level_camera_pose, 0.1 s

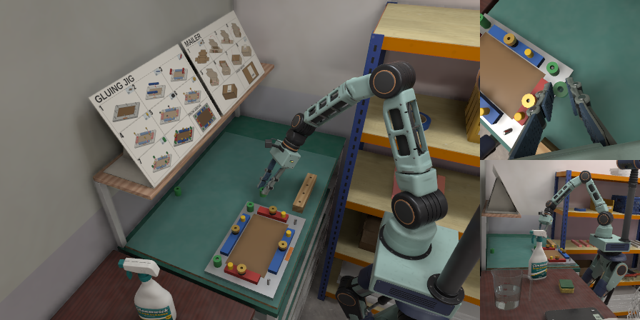R 69 895 978, -49 85 -20, -41 -2 91, 25. Base. Camera 1010, -2 62 79, 100 3 0
R517724494451585480459498591025 B500500500

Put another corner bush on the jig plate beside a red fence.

R528721484453585476454500589000
